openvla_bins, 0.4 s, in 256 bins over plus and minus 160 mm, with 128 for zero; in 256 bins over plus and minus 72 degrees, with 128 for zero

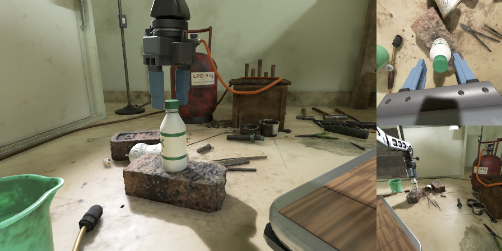R -38 -52 449, -2 95 31, 71 -21 67, 56. Camera 291, -2 -96 -27

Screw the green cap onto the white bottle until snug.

128 128 128 124 129 124 151
